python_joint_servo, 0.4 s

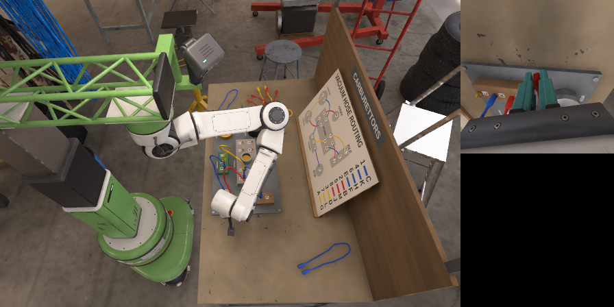R joints -19 87 127 131 -59 -79 139, 553 -101 67, 16 19 -97, -97 -17 -19, 12. Torso joints 483. Base. Camera 592 -495 1125, -5 55 -84, 100 0 -7
arm.servo_j([-0.335, 1.521, 2.222, 2.293, -1.023, -1.379, 2.425])
arm.gripper.move(0.012)
torso.move(0.483)
base.move(0.000, 0.000, 0.000)

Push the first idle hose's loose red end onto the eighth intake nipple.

arm.servo_j([-0.459, 1.598, 2.045, 2.197, -1.319, -1.336, 2.501])
arm.gripper.move(0.000)
